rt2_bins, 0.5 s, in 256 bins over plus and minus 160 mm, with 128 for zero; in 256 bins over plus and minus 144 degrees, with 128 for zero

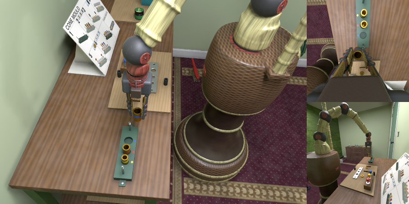R 519 358 149, 0 -1 -100, 100 -5 0, 31. Base. Camera 487 881 835, -3 -64 -77, -100 -1 5

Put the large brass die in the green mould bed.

0 151 162 96 128 128 128 213 128 128 128
